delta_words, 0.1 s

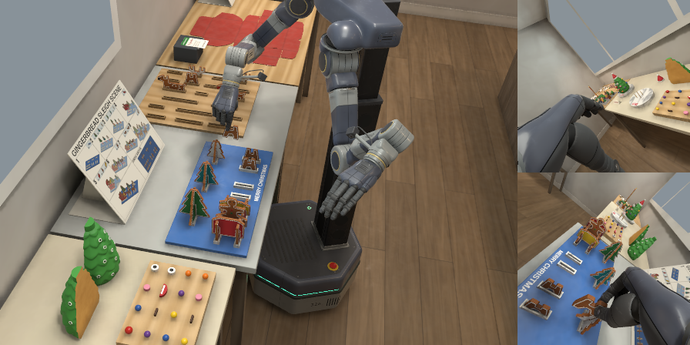R -33 1158 1562, -3 100 -4, -24 -5 -97, 0, tips 15 38 126, 16 55 127, 6 43 69, -10 41 61, -22 40 55. L 253 960 978, -32 88 -35, 60 48 64, 96, tips 15 12 123, 21 -106 124, 4 -106 125, -13 -107 122, -28 -104 102. Base. Camera 2128, 4 66 75, 100 -6 0

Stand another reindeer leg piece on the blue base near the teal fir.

R right 18 down 6 near 51 tipaway 0t501508498i501493498m500500500r500500500l500500500 L right 0 tipaway 0 B500500500
